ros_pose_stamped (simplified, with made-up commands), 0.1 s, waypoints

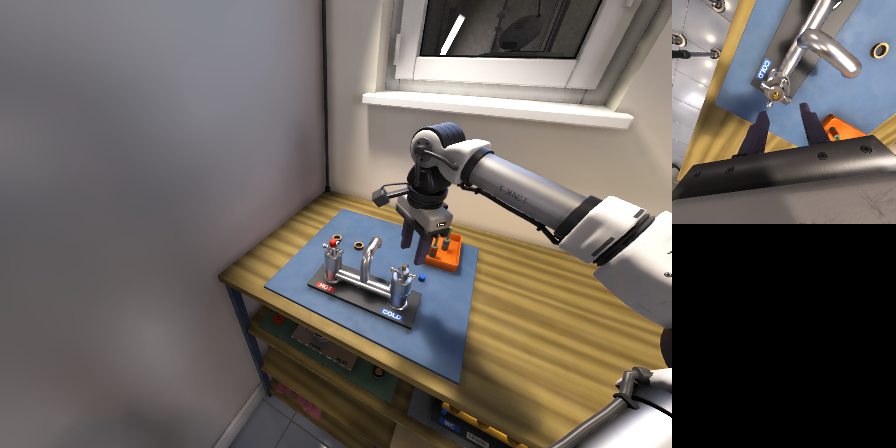R 688 -36 172, 0 0 -100, 85 53 0, 44. Base. Camera 255 22 527, 79 20 -58, 25 -97 0
pose: {position: {x: 0.6879, y: -0.0362, z: 0.1720}, orientation: {x: -0.486, y: -0.874, z: 0.000, w: 0.002}}
gripper: {position: 0.0437}
base: {forward: 0.0000, left: 0.0000, turn_left: 0.000}

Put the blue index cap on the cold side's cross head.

pose: {position: {x: 0.7503, y: -0.0753, z: 0.1144}, orientation: {x: -0.487, y: -0.874, z: -0.002, w: 0.000}}
base: {forward: -0.0001, left: -0.0001, turn_left: 0.000}
